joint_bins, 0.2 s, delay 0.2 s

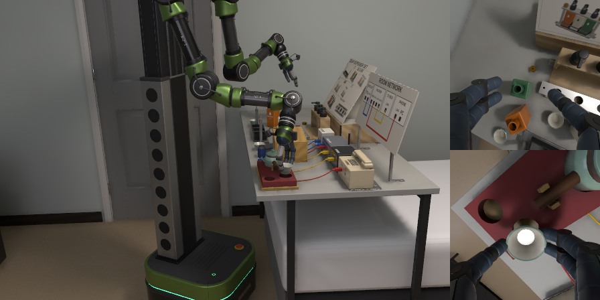R joints -17 12 72 -38 -98 -72, 512 -159 80, 0 0 -100, 4 100 0, 45, tips 0 -31 145, 12 31 147, -12 31 146. L joints 76 3 112 38 -109 60, 258 644 257, 17 43 -88, 68 -71 -22, 62, tips 0 40 145, 12 -39 147, -12 -39 147. Torso joints 771. Base. Camera 1064 -1633 654, -46 83 -31, 88 47 -4

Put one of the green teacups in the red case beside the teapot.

128 130 120 128 132 132 61 128 126 129 128 130 129 128 130 129 128 128 128 128 128 128 126 128 128 128 128 128 128 128 128 128 128 128 128 128
